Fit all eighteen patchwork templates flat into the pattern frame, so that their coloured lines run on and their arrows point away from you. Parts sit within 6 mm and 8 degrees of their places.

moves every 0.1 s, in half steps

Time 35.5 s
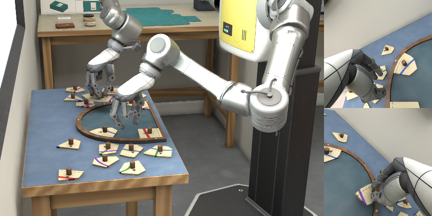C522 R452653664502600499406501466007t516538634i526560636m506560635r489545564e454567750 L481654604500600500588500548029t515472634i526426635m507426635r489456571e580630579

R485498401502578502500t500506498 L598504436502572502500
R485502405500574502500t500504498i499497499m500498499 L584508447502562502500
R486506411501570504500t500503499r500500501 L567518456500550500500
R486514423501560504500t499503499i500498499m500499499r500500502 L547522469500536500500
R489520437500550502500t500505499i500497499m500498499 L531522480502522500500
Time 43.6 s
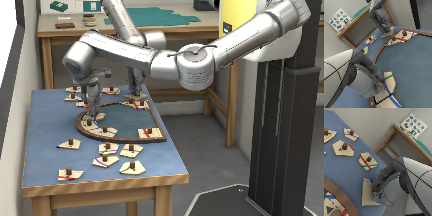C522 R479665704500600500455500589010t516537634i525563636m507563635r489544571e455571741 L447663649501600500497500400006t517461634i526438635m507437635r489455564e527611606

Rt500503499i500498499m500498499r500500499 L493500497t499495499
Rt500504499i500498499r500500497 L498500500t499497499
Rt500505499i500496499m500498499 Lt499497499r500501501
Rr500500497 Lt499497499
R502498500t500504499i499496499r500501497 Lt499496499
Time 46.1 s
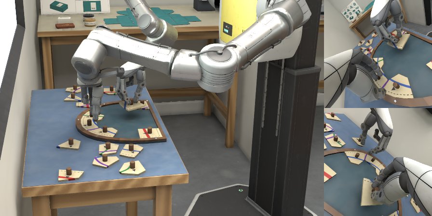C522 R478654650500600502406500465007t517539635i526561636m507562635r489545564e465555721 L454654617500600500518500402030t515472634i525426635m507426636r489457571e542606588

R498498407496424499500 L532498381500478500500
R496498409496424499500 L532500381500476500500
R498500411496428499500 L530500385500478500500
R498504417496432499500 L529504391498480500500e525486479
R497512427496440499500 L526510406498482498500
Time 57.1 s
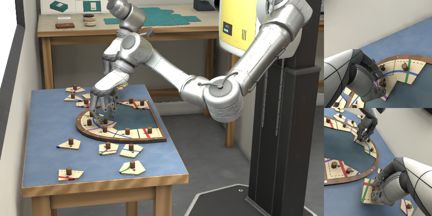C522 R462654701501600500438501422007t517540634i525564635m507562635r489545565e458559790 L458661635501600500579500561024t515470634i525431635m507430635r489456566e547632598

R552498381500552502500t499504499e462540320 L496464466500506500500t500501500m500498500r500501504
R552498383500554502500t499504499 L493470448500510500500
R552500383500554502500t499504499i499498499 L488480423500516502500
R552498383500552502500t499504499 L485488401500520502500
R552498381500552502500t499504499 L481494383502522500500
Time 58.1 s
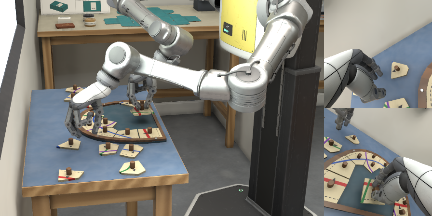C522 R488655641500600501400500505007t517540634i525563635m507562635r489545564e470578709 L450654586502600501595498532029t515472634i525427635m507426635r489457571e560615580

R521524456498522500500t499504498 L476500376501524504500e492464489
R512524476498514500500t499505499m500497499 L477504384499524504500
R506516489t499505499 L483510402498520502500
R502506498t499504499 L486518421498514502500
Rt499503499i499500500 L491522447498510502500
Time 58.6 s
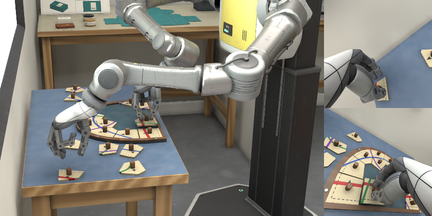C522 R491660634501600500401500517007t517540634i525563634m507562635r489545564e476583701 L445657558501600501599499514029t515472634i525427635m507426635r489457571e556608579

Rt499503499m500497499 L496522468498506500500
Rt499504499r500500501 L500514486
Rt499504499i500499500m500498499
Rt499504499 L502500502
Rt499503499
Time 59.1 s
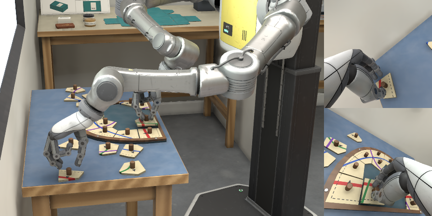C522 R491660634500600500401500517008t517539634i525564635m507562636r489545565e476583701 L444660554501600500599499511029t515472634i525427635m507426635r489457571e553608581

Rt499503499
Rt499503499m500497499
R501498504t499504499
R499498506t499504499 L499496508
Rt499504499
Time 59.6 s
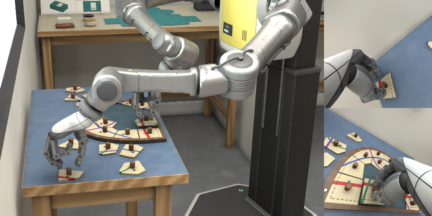C522 R491660635500600500401500517008t517539634i525563635m507562636r489545565e476583701 L444660554501600500599499511029t515472634i525427635m507426635r489457571e553608581

Rt499504499 L501496506
Rt499503499
Rt499503499
Rt499504499 L503498504t500498500i500501500m500502500
R503498504500502502500t499504499 L502508502500500502500t501495500i500504500m500505500
R503502504500504502500t499504499 L504516501t501495500m500505500
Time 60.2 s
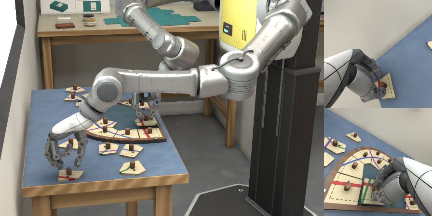C522 R491660635500600500402500517008t517539634i525563635m507562636r489545565e476583701 L444662554500600501599500511024t515469634i525429635m507429635r489457571e553609581

R503508504t499504499 L504520501t501495500i500504500m500505500
R501514504500502500500t499504499 L502516502t501496500i500504500m500505500
R501514504t499504499 L503512504t501496500i500504500m500505500
R502508502t499504499 L503506504t501496500i500504500m500505500
R506502501t499504499 Lt501496500i500505500m500505500
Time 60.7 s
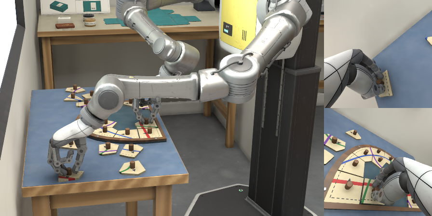C522 R491663635500600501402500519008t517539634i525563635m507562636r489545565e476585700 L444665554500600501599500511011t516463634i525435635m507437636r489457571e553611581

R508500501t499504499 Lt501496500i500505500
Rt499504499 Lt500499500i500501500
R503500504t499503499 Lt500497499m500502499r500500498
Rt498503499 Li500500499r500500497
Rt498503499 Lt500495499i500503500m500503499r500500497
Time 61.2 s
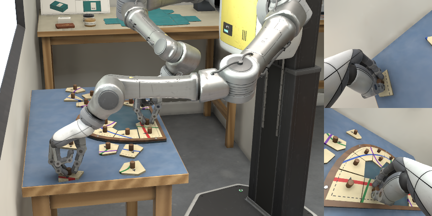C522 R492664635500600501402500519007t517540634i525564635m507562636r489545565e477585700 L444665554500600501599500511007t517461634i526436635m507439636r489457569e553611581

Rt498503499 Li500503499r500499497
Rt498504499 Lt500496499m500503499
Rt499503499 L501494504498500500500t500496499r500499498
Rt500501500i500499500m500499500 L501482504
R500500502498500498500t500499500i500501500m500501500 L503468506498502500500
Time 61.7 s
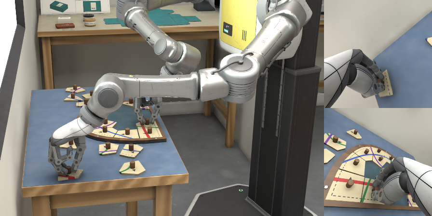C522 R492664635500600500402500519008t517540634i525564635m507563636r489545565e477585700 L444663554500600500599500511006t517461634i526438635m507439636r489456566e554610581

L508456509
Rt500499500i500501500m500501500 L509452519500506500500
Rt500499500i500501500m500501500 L517458538500514500500
R503496504t499497500i500503500m500503500 L526466554500520500500t500495499r500500499
R503484504t499493500i500507500m500508500r500499502 L538480577500528500500t500494498m500504498
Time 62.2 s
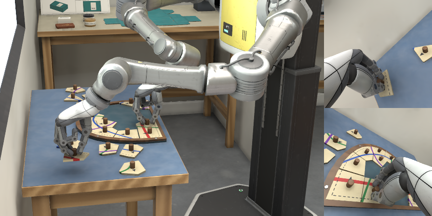C522 R492664635500600500402500519013t516537634i525567635m507565636r489545565e476585700 L448654562499600499600501500006t517461634i526437635m507439636r489456565e559608577

R501472504t498490499i500510500m500510499r500499504 L547490595502534500500t500494498e541504481
R495462509500498500500t499492500r500499505e495468505 L554498610502540500500t500494498r500499499e542506482
R491460516500494500500i500503500m500503500e490450510 L555498618502544498500t500495499e536506487
R479464530500486500500i500499500r500500502 L558500622502546498500e529508491
R467472544500480500500r500500501 L558500622502546498500e523506494
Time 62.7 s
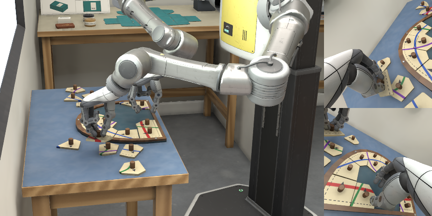C522 R489655639500600500401500512031t515528634i525574635m507574636r489543570e473576704 L461654590499600498593500464006t517461634i526437635m507439635r489455564e571609573

R454484563500472500500r500500501 L558500622502546498500
R443492577500464500500 L556500624502546498500
R435498591500458500500 L558502624502546498500
R432498595500454500500e443484636 L558500622502546498500
R430498598500454500500e450488651 L558498622502544498500
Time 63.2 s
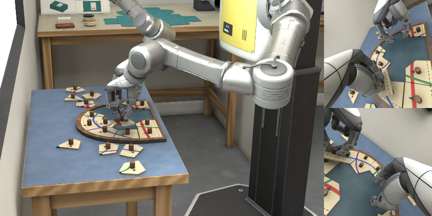C522 R473654659500600499403500477030t515528634i525574635m507574636r489543571e459569730 L475654621499600498572500431006t517461634i526437635m507439635r489455564e574611572

R428500600500454500500e463486657 L558500620502544498500
R428498600500454500500 L555504614502544498500
R430498598500454500500 L551510607502540498500
R428498598500454500500 L542516588502532498500
R428500596500454500500 L533522569502526498500
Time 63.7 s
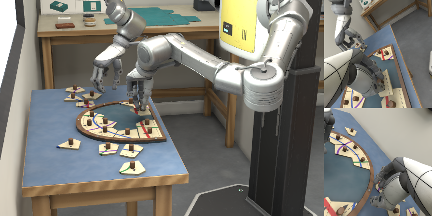C522 R454654684499600500420499439030t515528634i525574635m507574636r489543571e454563770 L487657646499600499546499411006t517461634i526437635m507439635r489455564e570615575

R433502591500456498500 L520524545502518500500
R438508584500460498500 L513524528502510500500m500503499
R447514568498468498500 L508514513
R459522554498476500500 Lr500501501
R474524535500484500500
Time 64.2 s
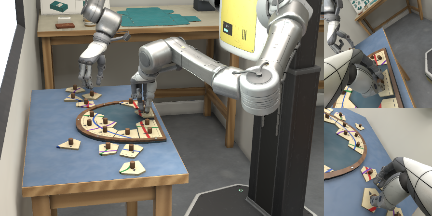C522 R441658702500600500442499419030t515528634i525574635m507574636r489543571e459560795 L489661652499600499540500408006t517461634i526437635m507439636r489455564e568618577

R485520521500490500500
R494510509
hold
R502500500
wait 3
R504498499 L502500500
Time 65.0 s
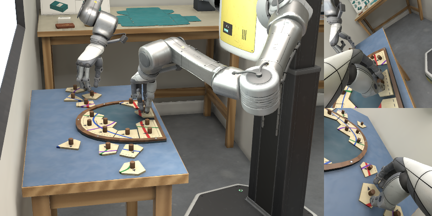C522 R439660703500600499444500417030t515528634i525574635m507574636r489543571e460561797 L489661652500600500540500408006t517461634i526437635m507439636r489456565e568618577

R506498497 L502500498
hold
hold
hold
R502508500t501504500i500498500m500496500 L502498500500502500500
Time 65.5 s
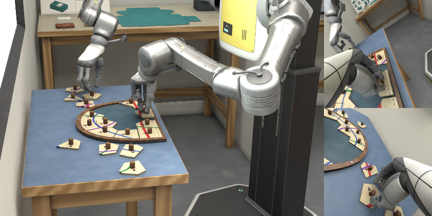C522 R439660703500600499444500417030t515528634i525574635m507574636r489543571e459561796 L489661651500600500540500408006t517461634i526437635m507439636r489456565e568618577

R500518500t501506500i500496500m500494500 L500498498
R500522500e493510483 L498506498
R502520500t501505500i500496500m500494500e493508485 L500514500
R504512499t501504500i500496500m500494500e494506489 L502514502
R504506501502500500500t501504500i500496500m500494500e497506492 L504508501
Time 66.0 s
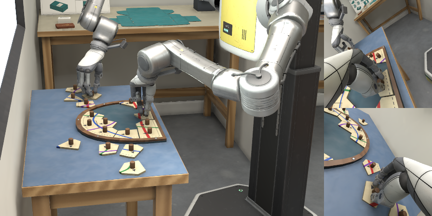C522 R439665703500600499444500417014t516536634i525568635m507564636r489543571e458563794 L489663651500600500539500408006t517461634i526437635m507439636r489456565e568619578

Rt501504500i500496500m500496499 L506504501
Rt501504500i500496500 L508500499
Rt500500499i500496500 L506498497
R502498500t500501500i501500500 L504500499
Rt500505499i500500499m500497499r500500499
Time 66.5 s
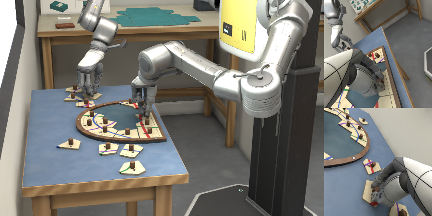C522 R439665703500600500444500417010t516537634i526563635m507562635r489543571e458563794 L490664651500600500539500408006t517460634i526437635m507439636r489456565e569620577

Rr500500497
hold
Ri500499500m499497499r500500497
Ri500498500m499496499r500500497 Lt501497499i499501500m500503499
Rt500504499 Lt500499500i500501500m500501500
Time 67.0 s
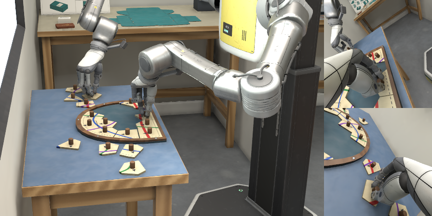C522 R439665703500600500444500417007t517539634i526564635m506561635r489543567e458563794 L490664651500600500539500408006t517461634i526437635m507439636r489456565e569620577

R502498500498500502500t500505499r500501498 L502500500500500498500t500501500i500499500m500499500
Rt500505499i499498500r500501498
R504496501t500505499 Lt500501500i500499500m500499500
R504484501t500505498r500501499 Lt500501500i500499500m500499500
R504468499t500503499i500498499 L504496501t500503500i500497500m500496500
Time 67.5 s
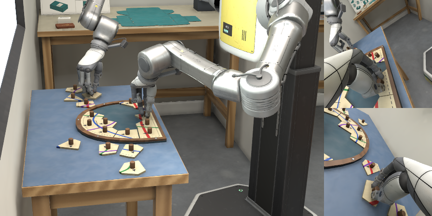C522 R439663703499600500444499417007t517540634i525564635m506561635r489545564e459563795 L490664651501600499539499408009t516462635i526435635m507437636r489456565e568620577

R507456493500504500500t500503499 L504484501t499507500i500493500m500491500r500500502
R512454486500510500500t499504499r500500501 L502472500t499509500i500490500m500487499r500501504
R521460472500520500500t499504499 L501462492500496502500t499508499m500491499r500501505
R531470458502532500500t499504499 L501460484502492500500t499505500i500496500m500497500
R544482439502546500500t499504499 L500464465502484500500t500502500i499500500r500500502
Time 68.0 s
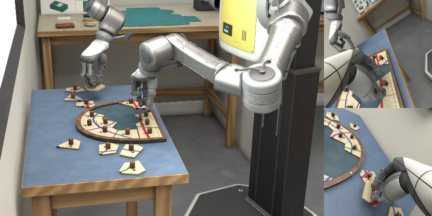C522 R443654697500600500431500428007t517539635i526563635m506561635r489545565e458560792 L490656649501600500543500410030t515472634i526425635m507425635r489457570e569616576

R552490424500558500500t499505499 L496474446500474500500i500501500r500500501
R561496410500566500500t499506498r500500499e469524357 L496486421500464500500i500501500r500500501
R566498403500572502500t499506498 L495492405500454500500
R567498399500574502500t499505498i499498499 L495496391500448500500
R568498401502574502500t499505498i499497499 L494498385498444500500
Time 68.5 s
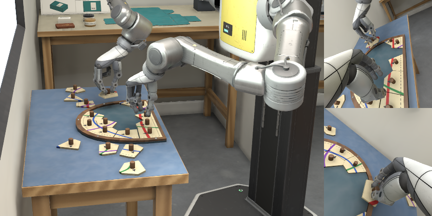C522 R459653674500600499402500480006t517540634i525563635m506561635r489545564e453566757 L488654626501600501573500432030t515472634i526426635m507426636r489457571e582612570

R568498403502574502500t499505499 L493498381498442500500
R568500405500572502500t499505499 L494500383498442500500
R565504409500568500500t499505499 L494500383498442500500
R561510418500564500500t499505499e564520359 L494498383498442502500
R549518434500552500500t498505498e565498383 L492498384498442502500
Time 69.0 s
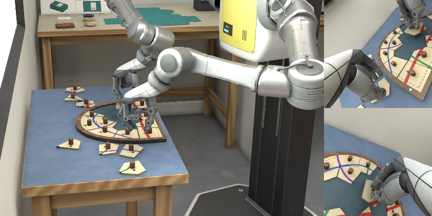C522 R473654653500600500406500535007t517540635i525563635m506561635r489545564e464575717 L487654598501600501596499472030t515472634i526426635m507426636r489457571e595609567

R536522449500540502500t498505498e556504413 L492498384498442500500
R523524468500526500500t498505498e537518447 L493502390498446500500
R513522483500516500500t498505499 L492506400496450501500
R505512495t498505499r500500499 L494514420496458501500
R504504499498502500500t498504499i500498500 L495522438498466500500
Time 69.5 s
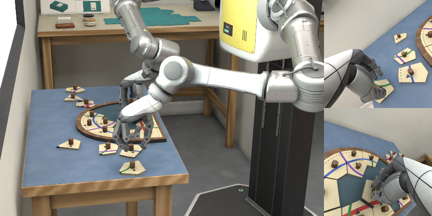C522 R479660644499600501417499555007t517539635i525563635m506561635r489545564e474577703 L485656569500600501598500520030t515472634i526426635m507426636r489457571e599611568

R502498502t498504499r500500501 L497524458498478500500
Rt498504498 L498520476498488500500
Rt498504498m500498499 L499512494
Rt498504498 L500504500498498500500
Rt498504499
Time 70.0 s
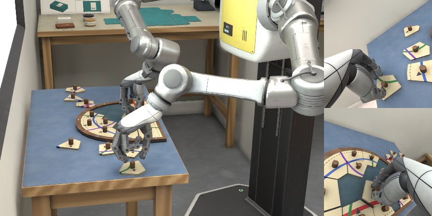C522 R479660644499600500417500555007t517539634i525563635m506560635r489545565e474577703 L485660564500600500596500528030t515472634i526426635m507426636r489457571e598614569

Rt498504499
Rt498504499
Rt498504499
R499498504t498504499 L501496504
R499498506t498504499 L501496506
Rt498504499
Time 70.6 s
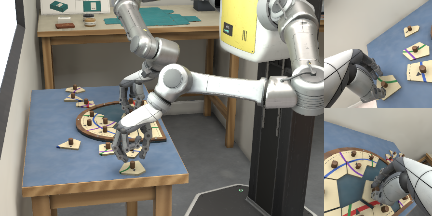C522 R479660644499600500417500555007t517539634i525563635m506560635r489545565e473577704 L485660564500600500596500528030t515472634i526426635m507426636r489457571e598614569

Rt498504499 L501496504
Rt498504499
Rt498504499
R500498502t498504498 L500504502t501496500i500503500m500504500
R498500502500504498500t498504498 L498514502t501495500i500504500m500506500
R498506502t498504499 L500520502t501495500i500505500m500506500
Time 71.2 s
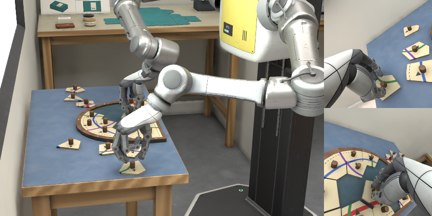C522 R479660644499600500417500556007t517539634i525563635m506560635r489545565e473577704 L485660564500600500596500528026t515471634i526428635m507428636r489457571e598615569

R500514502t499504499 L500522502t501496500i500505500m500506500
R502516502t499504499 L500518502t501496500i500505500m500506500
R502512502t499504499 L500510502t501496500i500505500m500506499
R505506503t499504499 L500502502t501496500i500505500
R507500503t499504499 Lt501496500i500505500m500502500
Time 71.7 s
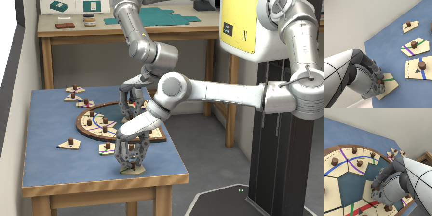C522 R479664644500600500418500557007t517539634i525563635m506560635r489545565e474580703 L484665564500600500596500528010t516463634i526436635m507438635r489457571e598617570

R509498503t499504499 Lt500498500i500501500m500502500
R505500503t499504499 Lt500497499i499501499m500502499r500500498
Rt499504499 Li499500499r500500497
Rt499504499 Lt500495499i499503500m500504499r500500497
Rt499504499 Li500503500r500500497
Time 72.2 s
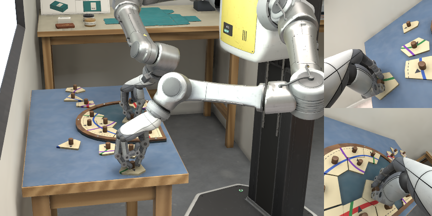C522 R480664644500600500418500557007t517539634i526563635m506560635r489545565e474580703 L484665564500600500596500528007t516462634i525437635m507439635r489456568e598617570

Rt499504499 Lt500496499r500499498
Rt499504499 Lr500499498
R502498502t499502500i500499500m500499500 L502490502t500495499
Rt500500499i500499500m500499500 L502476502
R502498502500500502500t500499500i500501500m500501500 L501460506498502500500
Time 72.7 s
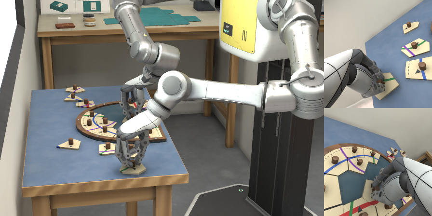C522 R480664644500600500418500557007t517539635i526563636m506561636r489545565e474580703 L484663564500600500596500528006t516462635i526439636m507440636r489455566e598616569

L500454512498506500500
Rt500499500i500502500m500502500 L498456523500514500500
Rt500499500m500502500 L496462535500526500500t500496499i500501500
R500492502t499495500i500505500m500505500 L493474552500538500500t500497499m499502499
R501478504t499492500i500508500m500509500r500499503 L492486568500550500500t500498499i500500499r500500501
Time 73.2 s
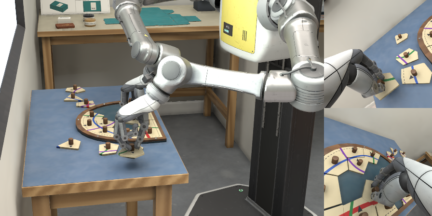C522 R480664644499600500418499557013t516537634i526566636m506564635r489545565e474580703 L483654571500600499599500511007t516462635i526438636m507440636r489455566e597610568

R497466507500502500500t499491500i500508500m500510500r500499505 L490492581502560498500t500498499r500500502
R494460509500506500500r500499505e499464504 L487496590502566498500t500498499m500501499
R483462517500514500500e497460507 L486496594502570500500t500495499i499502500m500503499
R472468527500524500500r500500502e492468514 L487498596502572500500t500494499i499503500r500500499
R457478542500536498500e485478521 L487498596502572500500t500494499r500500497
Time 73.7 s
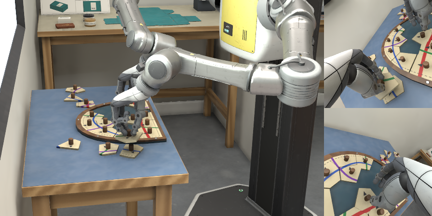C522 R478656646499600500422499562030t515528634i526574636m506574635r489544570e473571705 L480654590500600499592499461006t516462634i526438635m507440635r489455568e588608568

R441486555500548498500e483474527 L487498598502572500500t500494498
R428492566500558500500e479482532 L487498596502572500500t500495498
R421496573502564500500 L487498596500572500500t500496499i500502499
R418498575502566500500 L488500592500568500500t500496499
R416500578500566500500e470514550 L489504589502564498500t500495499i499503499
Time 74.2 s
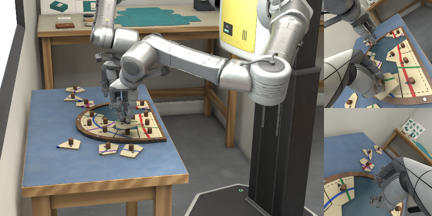C522 R458653663500600500465500594030t515528634i526574636m506574635r489544571e466569716 L476654616499600499546500411006t516462634i526438635m507440636r489456565e570609573

R422502575500566500500e477508543 L489510577502556498500t500494498
R427502568500562500500 L493518562500546500500t500494498r500499499
R435508558500552500500 L496524543500534500500t499494498m500503498
R448518550500542500500 L499524529500522500500t499495498i500503499
R464522537500530502500 L499518516t499495499
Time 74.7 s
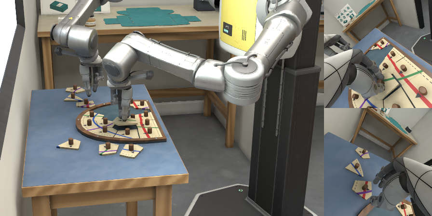C522 R440656678500600500515500599030t515528634i526574636m506574635r489544571e460573726 L474659630500600500510500401006t517462634i525438636m507441635r489455564e557612580

R478522524500520502500 Lt499494499m500503499
R490516512500510502500 L502500502500500500500t499494498
Lt499494498
Lt499495498
Lt499494498
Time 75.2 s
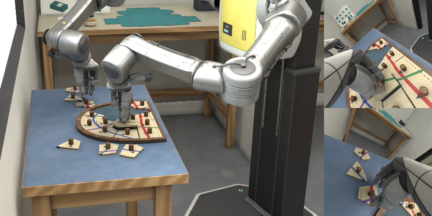C522 R437659681500600501524500597030t515528634i526574636m506574635r489544571e459576728 L474660630500600500509500400006t517462634i526439635m507441635r489455564e556613581

Lt499494498
Lt499494498
Lt499494498
Lt499495498
Lt499495499
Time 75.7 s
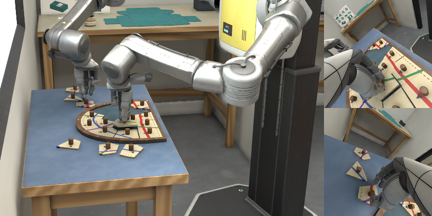C522 R437659681499600501524500597030t515528634i526574636m506574635r489544571e459576728 L474660630500600500509500400006t517462634i526439635m507441635r489455564e556613581

Lt499495499
R501498504 Lt499494499
Lt499494498
R501500504t500502500i500498500m500498500 Lt499494498
R502510502500500498500t501506500i500494500m500495500 L502498502500502500500t499494498
